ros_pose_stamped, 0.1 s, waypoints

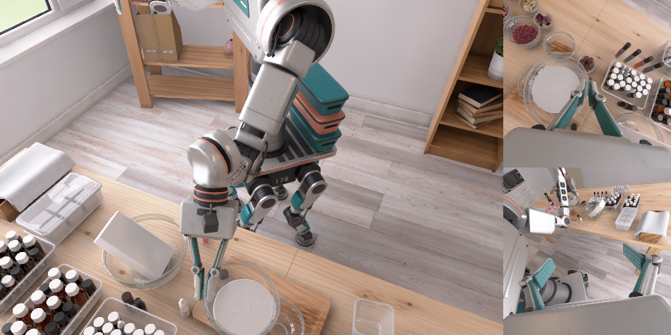R 409 -107 384, 8 85 -52, 98 -15 -9, 144. L 473 775 175, 27 49 -83, 88 -47 2, 8. Camera 513 1156 862, -24 -68 -69, -94 35 -1
right_pose: {position: {x: 0.4087, y: -0.1067, z: 0.3840}, orientation: {x: -0.676, y: -0.551, z: -0.344, w: 0.348}}
right_gripper: {position: 0.1439}
left_pose: {position: {x: 0.4731, y: 0.7755, z: 0.1749}, orientation: {x: -0.819, y: -0.495, z: -0.253, w: 0.143}}
left_gripper: {position: 0.0079}

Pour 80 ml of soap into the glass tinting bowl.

right_pose: {position: {x: 0.4085, y: -0.1073, z: 0.3838}, orientation: {x: -0.676, y: -0.551, z: -0.345, w: 0.348}}
right_gripper: {position: 0.1440}
left_pose: {position: {x: 0.4726, y: 0.7749, z: 0.1768}, orientation: {x: -0.822, y: -0.490, z: -0.250, w: 0.148}}
left_gripper: {position: 0.0005}
